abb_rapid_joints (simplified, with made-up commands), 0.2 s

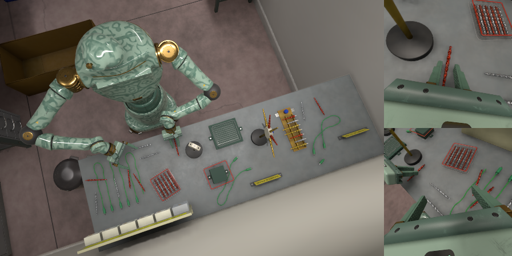R joints 96 56 -111 124 56 -36 -132, 483 -126 136, 45 55 -70, 77 -64 1, 110. L joints 67 38 -100 117 37 -92 -59, 479 130 24, 67 -3 -74, -4 -100 0, 28. Torso joints 303. Base. Camera 672 162 1463, -18 7 -98, 31 95 1
T_ROB_R: MoveAbsJ [95.6,56.1,-111.1,123.6,56.2,-36.1,-132.3], v10, fine, tool0;
T_ROB_R: g_MoveTo 110.0;
T_ROB_L: MoveAbsJ [66.7,37.8,-99.5,117.4,36.9,-91.5,-58.7], v10, fine, tool0;
T_ROB_L: g_MoveTo 28.0;
Set_torso [302.6];
Set_base [0.0,0.0,0.0];

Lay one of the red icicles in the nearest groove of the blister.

T_ROB_R: MoveAbsJ [95.6,56.0,-111.1,123.5,56.2,-36.1,-132.3], v10, fine, tool0;
T_ROB_L: MoveAbsJ [65.9,37.5,-100.1,115.6,35.0,-89.3,-59.1], v60, fine, tool0;
Set_base [0.0,-0.1,0.0];
